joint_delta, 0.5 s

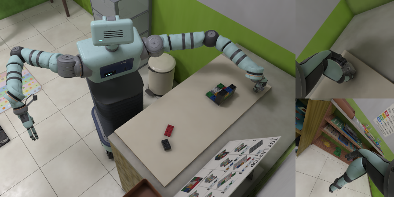R joints -56 50 66 134 107 -63 11, 264 -498 823, 0 0 -100, 100 0 0, 81, tips 13 -10 103, 18 89 104, 3 90 105. L joints 85 94 -80 62 -138 93 -118, 516 702 845, 0 0 -100, 11 -99 0, 26, tips 13 -20 104, 20 -59 105, 5 -58 105. Torso joints 110. Base. Camera 1049 -216 1892, -55 24 -80, 41 91 0

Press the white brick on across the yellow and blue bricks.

R500500500500500500499500 L524555517566508483425485t502477492i498513496m500511496 B500500500
